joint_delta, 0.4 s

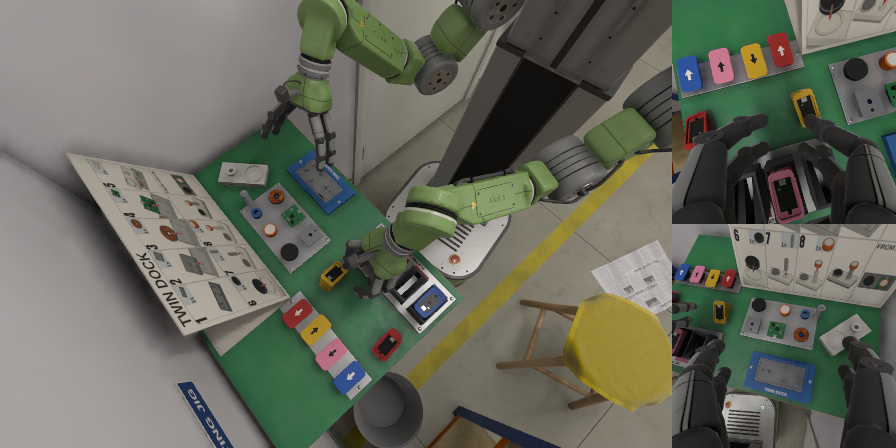R joints 32 -17 35 119 149 138 -165, 450 -320 181, 55 8 -83, 6 -100 -6, 126, tips 18 -74 147, 18 74 147, -18 74 147, -18 -74 147. L joints -28 3 38 72 33 -105 124, 566 -60 87, 38 -20 -90, -46 -89 0, 39, tips 18 29 146, 18 -25 146, -18 -25 146, -18 25 146. Torso joints 740. Base. Camera 711 18 798, -27 -25 -93, -63 78 -3

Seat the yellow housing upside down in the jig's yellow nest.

R499501499499500499501500 L375468409551117799725505t500501500i500495501m500495501r500505501 B500500500
